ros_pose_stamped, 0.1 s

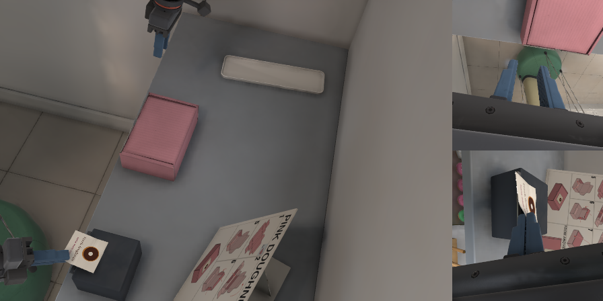R 580 68 904, 55 69 -48, 35 33 88, 0. L 460 578 1026, -5 -20 -98, 29 -94 17, 29. Base. Camera 1004 -111 1889, -24 50 -83, 84 53 8
right_pose: {position: {x: 0.5802, y: 0.0680, z: 0.9041}, orientation: {x: 0.313, y: 0.800, z: 0.488, w: 0.152}}
right_gripper: {position: 0.0000}
left_pose: {position: {x: 0.4605, y: 0.5777, z: 1.0256}, orientation: {x: 0.984, y: 0.145, z: -0.038, w: 0.094}}
left_gripper: {position: 0.0290}
base: {forward: 0.0000, left: 0.0000, turn_left: 0.000}

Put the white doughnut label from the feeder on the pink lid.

right_pose: {position: {x: 0.5806, y: 0.0698, z: 0.9275}, orientation: {x: 0.330, y: 0.791, z: 0.500, w: 0.123}}
left_pose: {position: {x: 0.4602, y: 0.5776, z: 1.0257}, orientation: {x: 0.984, y: 0.146, z: -0.038, w: 0.094}}
base: {forward: 0.0000, left: 0.0001, turn_left: 0.000}
